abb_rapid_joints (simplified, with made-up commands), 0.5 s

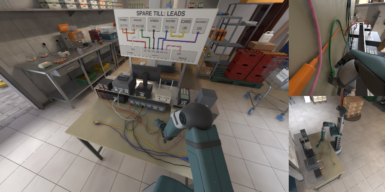R joints -41 46 123 -48 -64, 503 348 13, 77 -5 -64, 6 100 0, 20, tips 16 21 124, 15 72 125, 6 40 72. Torso joints 657. Base. Head 32 42. Camera 11 218 766, 63 40 -67, 54 -84 0
MoveAbsJ [-40.5,46.2,122.5,-48.0,-63.8], v10, fine, tool0;
g_MoveTo 19.8;
Set_thumb [15.7,21.1,124.2];
Set_index [14.8,71.7,125.4];
Set_middle [6.2,40.1,71.9];
Set_torso [656.9];
Set_base [0.0,0.0,0.0];
Set_head [32.3,42.0];

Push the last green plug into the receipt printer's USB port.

MoveAbsJ [-40.5,43.6,123.3,-45.8,-63.2], v30, fine, tool0;
g_MoveTo 17.7;
Set_thumb [15.0,23.3,124.2];
Set_index [14.8,69.9,125.7];
Set_middle [6.2,42.8,73.5];
Set_base [0.1,0.0,0.0];
